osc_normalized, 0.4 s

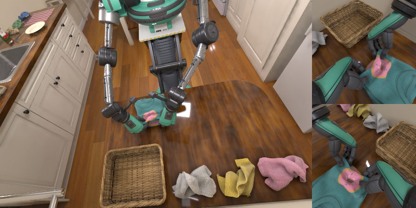R 532 -168 845, -53 21 -82, 81 41 -42, 1, tips 17 41 124, 22 58 127, 3 56 126, -13 51 122, -28 51 109. L 520 -74 846, -53 -24 -82, -83 36 43, 1, tips 18 -43 122, 19 -60 126, 4 -58 125, -13 -52 122, -28 -54 109. Base. Camera 915 16 1556, -56 -13 -82, 7 98 -20

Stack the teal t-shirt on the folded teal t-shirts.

[0.017, 0.021, 0.004, 0.017, -0.156, -0.003, 0.73, -0.019, -0.166, 0.052, -0.001, 0.100, 0.022, -0.002, 0.059, 0.013, 0.000, 0.046, -0.006, 0.001, 0.037, 0.000, 0.040, -0.022, 0.005, -0.005, -0.168, -0.033, 0.78, -0.020, 0.178, 0.075, 0.011, -0.105, 0.037, -0.002, -0.053, 0.021, 0.000, -0.049, -0.005, 0.000, -0.042, 0.000, 0.000, 0.000, 0.000]
